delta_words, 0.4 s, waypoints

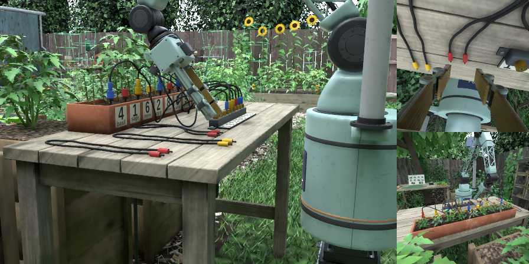R 39 154 1212, 58 78 -24, 34 3 94, 57. Camera 228, 0 18 98, 100 -1 0

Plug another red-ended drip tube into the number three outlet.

R right 2 down 12 near 2 ccw 4 tipright 6
